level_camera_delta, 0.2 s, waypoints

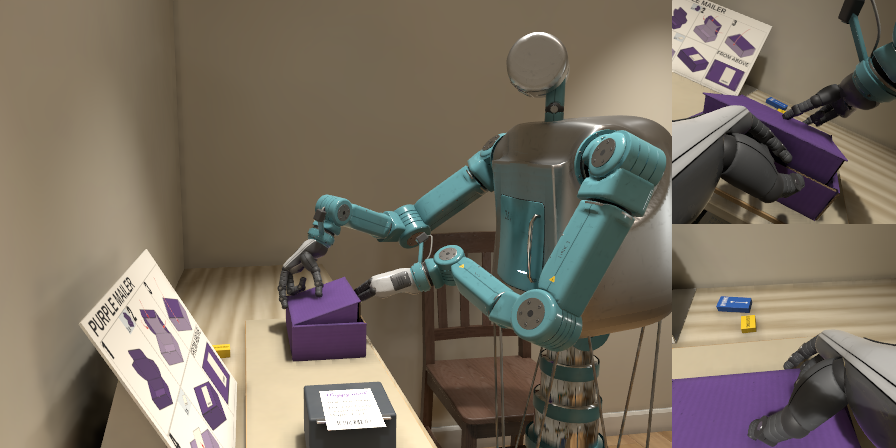R -78 353 1263, 14 80 -59, -88 37 30, 51, tips 19 3 124, 15 93 125, 7 44 74. L 54 353 1288, -60 48 64, 73 -1 69, 9, tips 16 -29 124, 15 -63 125, 6 -44 74. Base. Camera 456, 0 15 99, 100 0 0

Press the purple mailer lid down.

R502506499501500500507t489493499i500501500m500500500 L503482493500498501504t500501500i499490501m500500500 B500500500
